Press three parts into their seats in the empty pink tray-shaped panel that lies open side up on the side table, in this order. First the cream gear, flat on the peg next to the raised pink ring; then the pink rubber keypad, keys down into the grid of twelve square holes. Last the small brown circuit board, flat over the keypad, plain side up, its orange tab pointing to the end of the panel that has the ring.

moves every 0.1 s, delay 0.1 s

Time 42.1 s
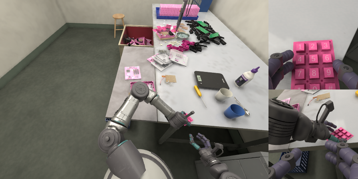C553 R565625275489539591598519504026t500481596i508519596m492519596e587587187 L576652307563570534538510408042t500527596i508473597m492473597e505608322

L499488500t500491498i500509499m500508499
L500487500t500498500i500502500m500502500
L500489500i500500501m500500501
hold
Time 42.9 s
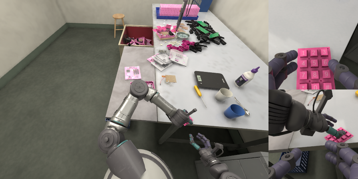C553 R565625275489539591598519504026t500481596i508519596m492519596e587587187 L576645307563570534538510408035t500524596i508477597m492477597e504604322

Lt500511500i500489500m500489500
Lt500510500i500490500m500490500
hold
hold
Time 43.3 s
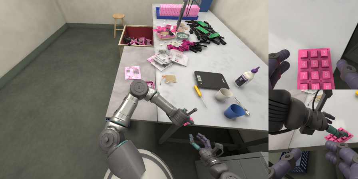C553 R565625275489539591598519504026t500481596i508519596m492519596e587587187 L576645307563570534538510408056t500534596i508467597m492467597e504603322

L500509499500500501500t500499499i500500499m500501499
L500518499
L500518499
L500513499
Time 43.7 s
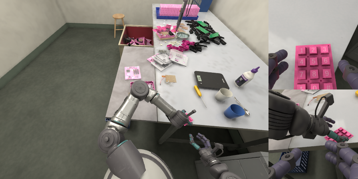C553 R565625275489539591598519504026t500481596i508519596m492519596e587587187 L576651307562571534538510408056t500534596i508466597m492467596e505606322

L500507500
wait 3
Lt500497500i500504500m500504500
Lt500493500i500508500m500506500
Lt500490500i500511500
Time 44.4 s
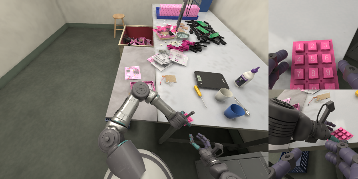C553 R565625275489539591598519504026t500481596i508519596m492519596e587587187 L576653307562571534538510408055t500534596i508467596m492468596e505607322

Li500506500m500506500
Li500505500m500505500
Lt500501500m500505500
Lt500498500m500502500
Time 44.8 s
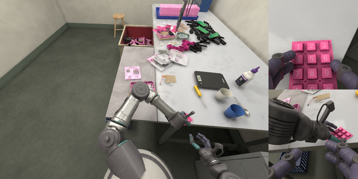C553 R565625275489539591598519504026t500481596i508519596m492519596e587587187 L576653307562571534538510408039t500525596i508476596m492474596e505607322

Lt500493499i500504500m500504500
hold
Lt500492499i500504500m500505500
Li500504499m500507499
Lm500508499
Lt500495500i500502500
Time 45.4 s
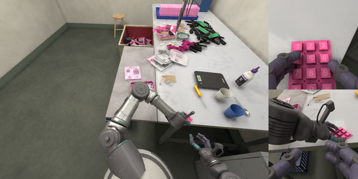C553 R565625275489539591598519504026t500481596i508519596m492519596e587587187 L576653307562571534538510408033t500522596i508482596m492474597e505607322

Lt500497500i500500501m500506500
hold
Lt500494499i500501500m500509499
L500501500t500493498i500502499
Lt500492498i500503499m500511498
hold
Lt500492498i500502499m500512498
Li500502499
Lt500491498
Li500501500
Lt500492499m500511499
L500500500t500494499i500499501m500510499
L500497500
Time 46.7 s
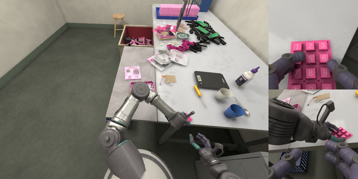C553 R565625275489539591598519504026t500481596i508519596m492519596e587587187 L576653307562571534538510408030t500521596i508486595m492474597e505607322

L500494500
L500492500t500494499m500509499
L500489500t500498499i500498500
L500485500t500505501i500494501m500497501
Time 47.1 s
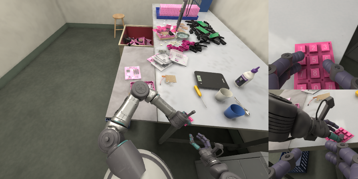C553 R565625275489539591598519504026t500481596i508519596m492519596e587587187 L577649307562571534538510408020t500515595i508485596m492483596e505605322

L499487500
L499493500
L500498500
hold
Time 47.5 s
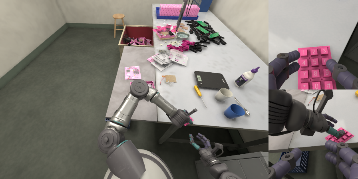C553 R565625275489539591598519504026t500481596i508519596m492519596e587587187 L576646307562571534538510408030t500521596i508479597m492479597e504603322

Lt500501500
L500500500500498500500t500504500i500496500m500496500
L501501499499496499500t500508500i500493500m500493500
L501503499499497499500t500511500i500490500m500490500
L501504500t500510500i500491500m500491500
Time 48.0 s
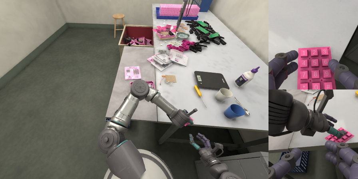C553 R565625275489539591598519504026t500481596i508519596m492519596e587587187 L577646306561571535541509409036t500524596i508477597m492477597e505603321

L500505500
L500506500t500503500
L500507500i500498500
L500507500
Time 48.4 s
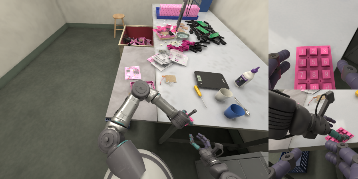C553 R565625275489539591598519504026t500481596i508519596m492519596e587587187 L577648306561571535542509410054t500533596i508468597m492468597e506605321

L499508500
L499508500
L500506500
L500503500
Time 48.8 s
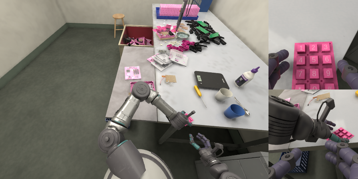C553 R565625275489539591598519504026t500481596i508519596m492519596e587587187 L577652306561571535542509410054t500533596i508467597m492468597e506607321

L499501502
L497500504
L496500506
L495500508
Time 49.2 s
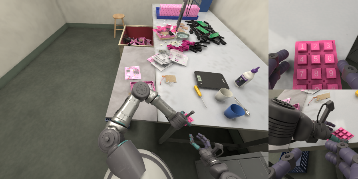C553 R565625275489539591598519504026t500481596i508519596m492519596e587587187 L576653307561571535542509410054t500533596i508467597m492468597e506607322

L494500510
L494500510
L495499508
L496499506
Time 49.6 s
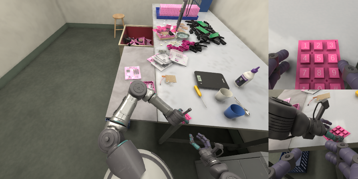C553 R565625275489539591598519504026t500481596i508519596m492519596e587587187 L574653312561571535542509410055t500534596i508467597m492468597e501607324

L499500502
L502500497501501500500
L502500496
L501499498
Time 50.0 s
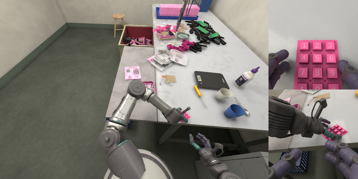C553 R565625275489539591598519504026t500481596i508519596m492519596e587587187 L574653312561571535541510409055t500534596i508467597m492468597e501607324

hold
hold
L500501499500503500500
L501501499500505500500
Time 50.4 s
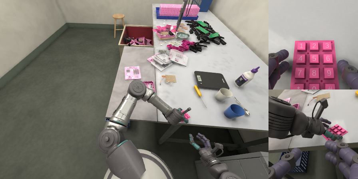C553 R565625275489539591598519504026t500481596i508519596m492519596e587587187 L574653312562570534539510409054t500533596i508467597m492468597e501607324

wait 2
Lt500498500i500501500m500501500
Lt500495500i500505500m500504500
Li500508500m500508500
Li500506500m500506500
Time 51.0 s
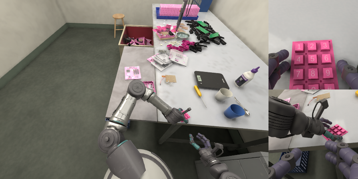C553 R565625275489539591598519504026t500481596i508519596m492519596e587587187 L574653311563570533537510408052t500532596i508468597m492469597e501607324

Li500505500m500504500
Lt500498500i500505500m500505500
Lt500497500
Lt500495500
Lt500495500
Li500504499m500504499
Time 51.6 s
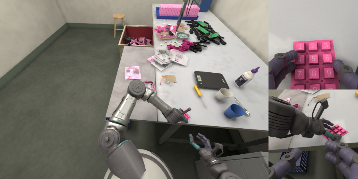C553 R565625275489539591598519504026t500481596i508519596m492519596e587587187 L574653311563570533537510408039t500527596i508478597m492475597e501607324

Lt500492499i500506499m500507499
Lt500494499i500505499m500506499
Lt500493499i500504499m500508499
hold
hold
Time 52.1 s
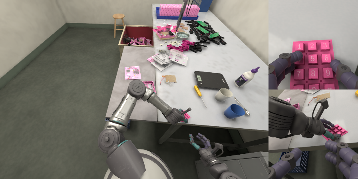C553 R565625275489539591598519504026t500481596i508519596m492519596e587587187 L574653311563570533537510408035t500525596i508483596m492475597e501607324

L500497500t500495500
L500494500t500496500i500500501
L500490500i500499501m500507499
L500488500
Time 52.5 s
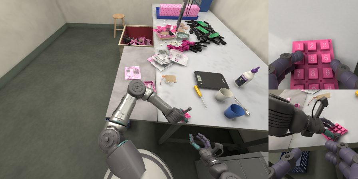C553 R565625275489539591598519504026t500481596i508519596m492519596e587587187 L574651311563571533537510408035t500525596i508484596m492475597e501605324

L500487500
L500487500
L500491500
hold
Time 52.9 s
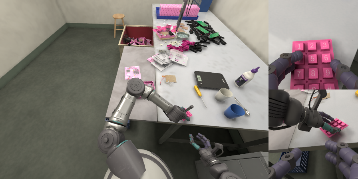C553 R565625275489539591598519504026t500481596i508519596m492519596e587587187 L574646312563570533537510408035t500525596i508483596m492475597e500603324

hold
hold
R507502505498498513500 L497486501
R513504510496496525500 L494472502500501501500e490489501
R516505512495496529500 L492468503500504501500
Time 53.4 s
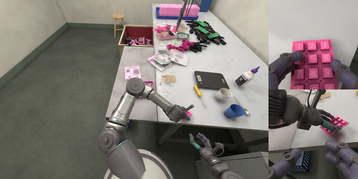C553 R566625276485539591596526504026t500481596i508519596m492519596e588588188 L574643312563571533537510408035t500525596i508483596m492475597e499601324

R516505512495496530500 L489472505499508501500
R515505512495495530500 L488482506499514501500
R515505512495495530500 L489491506500520502500
R515506512495496530500 L489497506500522502500
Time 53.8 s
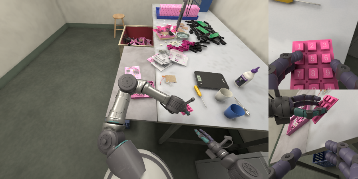C553 R573627281462534586574566507026t500481596i508519596m492519596e591593192 L569632314565572524525510404035t500525596i508483596m492475597e490597325

R515506511496496530500 L488499506500523502500
R514505511496495529500 L487500507500523502500
R513505512495495529500 L488500506500521502500
R509505513495496529500 L493500504500513502500
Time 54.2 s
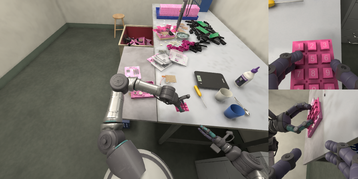C553 R580630287442516580532595504026t500481596i508519596m492519596e594601205 L563631316567574498487510401035t500525596i508483596m492475597e480601328

R505506515496496527500 L498500501500505501500
R494507523498497517500
R484507530
R482505527
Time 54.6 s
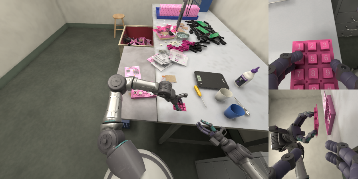C553 R580632294436500577500600500026t500481596i508519596m492519596e593607214 L562631317566575493479509403035t500525596i508483596m492475597e479601328

R485504520
R491502511
hold
hold
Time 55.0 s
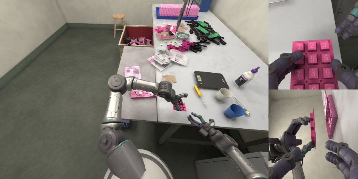C553 R574634303436500577500600500026t500481596i508519596m492519596e591609221 L562631317566575493479509403035t500525596i508483596m492475597e479601328

hold
hold
R494500507499500500500
R488500514
R487500515
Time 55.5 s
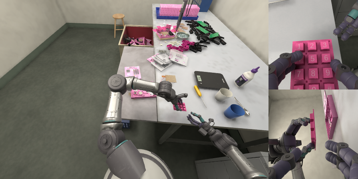C553 R572634306436500577500600500026t500481596i508519596m492519596e590610224 L562631317566575493479509403035t500525596i508483596m492475597e479601328

R490500512
R491500511
R491500510
R495499505
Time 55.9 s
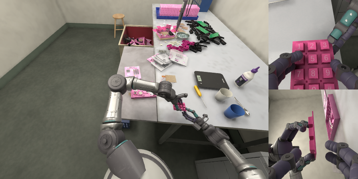C553 R568634310436500577500600499026t500481596i508519596m492519596e588610228 L562631317566575493479509403035t500525596i508483596m492475597e479601328

hold
R500500500
hold
Rt500502500i500499501m500499501
Rt500505500i500496501m500496501
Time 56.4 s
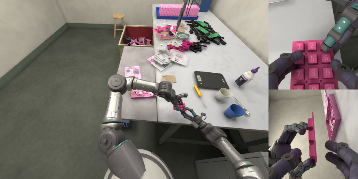C553 R567634312436500577500600500026t500481596i508519596m492519596e588611229 L562631317566575493479509403035t500525596i508483596m492475597e479601328

Rt500505500i500496500m500496500
Rt500505500i500495500m500495500
Rt500505500i500494500m500494500
Rt500505500
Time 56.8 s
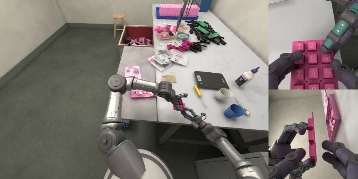C553 R567634312436500577500600499015t500487596i508514597m492514597e588611229 L562631317566575493479509403035t500525596i508483596m492475597e479601328

Rt500505500i500495500m500495500
Rt500505500i500494500m500494500
Rt500505500i500494500m500494500
Rt500505500i500494500m500494500
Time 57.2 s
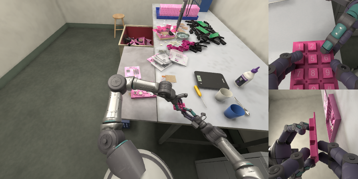C553 R567634312436500577500600499006t500492596i508509597m492509597e588611229 L562631317566575493479509403035t500525596i508483596m492475597e479601328

Rt500501499i500499499m500494499 Lm500506499
Rt500506497i500495498m500496498
Rt500512493i500491495m500492495 Lm500507499
Rt500518490i500486493m500488493 Lt500496499
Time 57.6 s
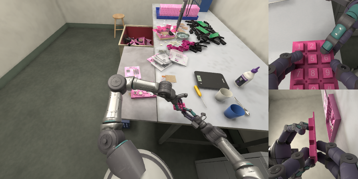C553 R567634312436500577500600499003t500492596i508507597m492506597e588611229 L562631317566575493479509403035t500525596i508483596m492474597e479601328

Rm500487493
Rm500488494
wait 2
Rt500514492i500488494m500489495 Lt500498500m500503500
Rt500513493i500489495m500490495 Lt500499500m500501500
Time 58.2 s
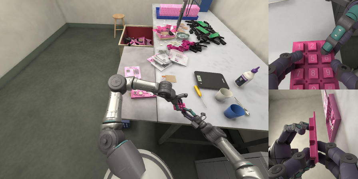C553 R567634312436500577500600499001t500494596i508507597m492506597e588611229 L562631317566575493479509403035t500525596i508483596m492474597e479601328

Rt500512494m500491496 Lt500501500i500499500m500499500
Rt500511494i500490496 Lm500499500
Ri500491496m500492496 Lt500502500i500498500m500498500
Rt500511495 Li500498500m500498500
Rm500492497 Lt500506500i500494500m500494500
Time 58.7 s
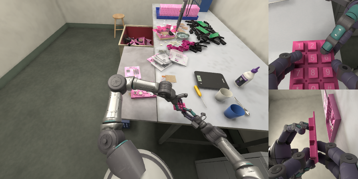C553 R567634312436500577500600499002t500493596i508507597m492506597e588611229 L562631317566575493479509403037t500526596i508482596m492474597e479601328

Rt500510495 Lt500510500i500488500m500492500
Lt500514499i500483500m500489499
Lt500512499i500483500m500488499
Lt500508500i500486500m500490500
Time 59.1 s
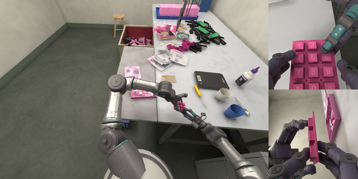C553 R567634312436500577500600499002t500493596i508507597m492506597e588611229 L562631317566575493479509403054t500535596i508472597m492466597e479601328

Lt500503500m500495500
Lm500499500
hold
hold
hold
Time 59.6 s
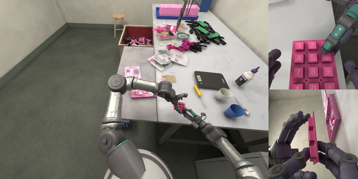C553 R567634312436500577500600499002t500493596i508507597m492506597e588611229 L562631317566575493479509403072t500542596i508459597m492459597e479601328

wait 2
L495494500
L485483501
L480476502
L482476502498498499500
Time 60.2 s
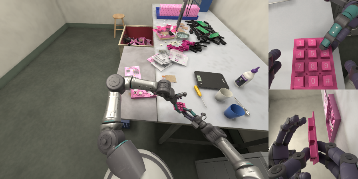C553 R567634312436500577500600499002t500493596i508507597m492506597e588611229 L559628317566575493479509403072t500542596i508459597m492459597e476600328

L487483501498497499500
hold
R500499500504500495500 L499498500
R500499500511500487500
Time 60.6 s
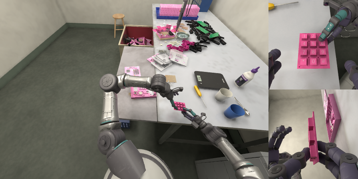C553 R567634312436500577500600499002t500493596i508507597m492506597e588611229 L554621318567574494482508402072t500542596i508459597m492459597e471599327

R500500500519500477500
R500500500527500468500
R500500499532499463500
R500500499533499461500
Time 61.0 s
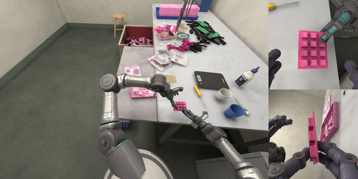C553 R567634312436500577539587532002t500493596i508507597m492506597e589613227 L554621318567574493482508402072t500542596i508459597m492459597e471599327

R500500500534500460500
R499499500534500459500
R499500500534500459500i500492497
R500500500534500460500
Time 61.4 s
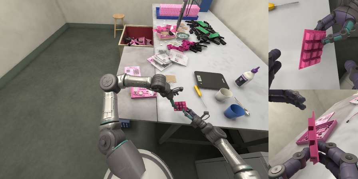C553 R567634312436501577574525562002t500493596i508507597m492506597e590617226 L554621318567574493482508402072t500542596i508459597m492459597e471599327

R500499500534500460500
R500499500534499460500
R500500500534499460500
R500500499534500459500
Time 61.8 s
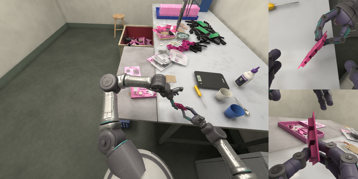C553 R567634312436500577565448555002t500494596i508507597m492506597e590622225 L554621318567574493482508402072t500542596i508459597m492459597e471599327

R500500499533500461500
R499500500531499463500
R499500500527500468500
R500499500521500475500
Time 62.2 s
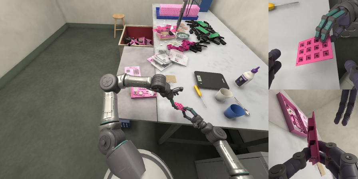C553 R567634312436500577526406522002t500494596i508507597m492506597e590625224 L554621318567574493482508402072t500542596i508459597m492459597e471599327

R499503501511499481500
R496509504498499486500
R495512506490500489500
R494514507487500490500
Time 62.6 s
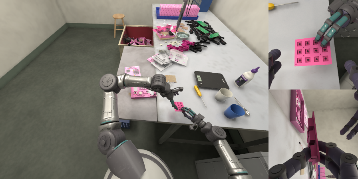C553 R566637313436511576493401508002t500494596i508507597m492506597e589623226 L554621318567574493482508402072t500542596i508459597m492459597e471599327

R494514507487500490500
R495513506488500489500
R496513505490500491500
R497511504493501494500
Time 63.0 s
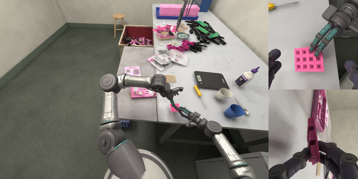C553 R564644316440534572478406526002t500494596i508507597m492506597e586616231 L554621318567574493482508402072t500542596i508459597m492459597e471599327

R498510502496500496500
R499510500498500499500
R500507500
R500503500500500500500
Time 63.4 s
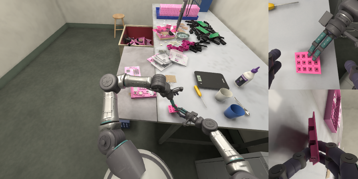C553 R563648317441541570474409531002t500494596i508507597m492506597e586616233 L554621318567574493482508402072t500542596i508459597m492459597e471599327

hold
hold
Rt500507497i500493497m500494497
Rt500502499i500498499m500498499
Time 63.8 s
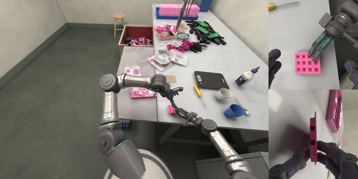C553 R563649317441541570474409531002t500493596i508507597m492506597e585616233 L554621318567574493482508402072t500542596i508459597m492459597e471599327

Rt500499500i500501500m500501500
hold
Ri500501500m500501500
Rt500500499i500501500m500501500
Rt500497500i500503500m500503500
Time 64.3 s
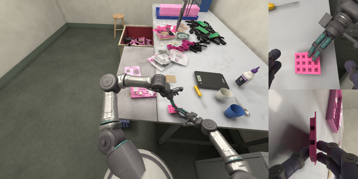C553 R563649317441541570474409531005t500491596i508509597m492508597e585616233 L554621318567574493482508402072t500542596i508459597m492459597e471599327

Rt500496500i500504500m500504500
Rt500497500i500503500
Ri500501500
hold
